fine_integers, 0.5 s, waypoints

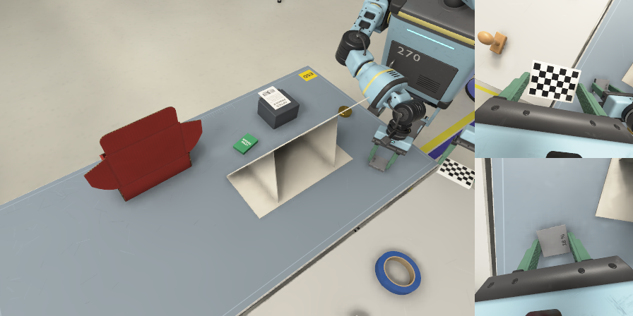R 534 125 17, 20 4 -98, 20 -98 0, 53. L 518 321 152, 28 3 -96, 10 -100 0, 91. Base. Camera 1345 236 879, -42 -43 -80, -72 70 0
53364,12530,1735,-30865,-3165,-3171,5305,51844,32073,15167,-30923,-1492,-4470,9118,0,0,0

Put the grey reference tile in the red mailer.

52642,12117,7426,-30856,-3170,-3165,4173,51833,32073,15209,-30927,-1485,-4477,7993,-4,-17,-1
